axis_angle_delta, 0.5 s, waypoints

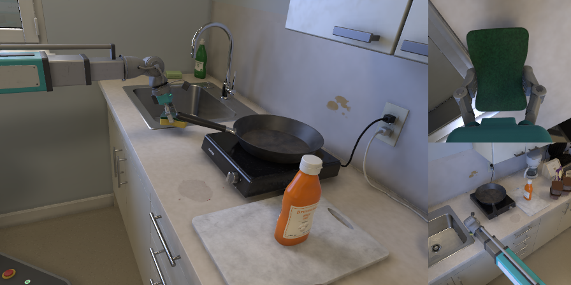R 566 -502 966, 9 -40 -91, -97 -23 0, 50. Camera -381 -942 1408, 86 25 -45, 32 -94 9

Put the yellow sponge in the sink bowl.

position: 12.1 2.0 -1.1; rotation: 0.69 0.19 0.69 12.9; gripper: 4.9
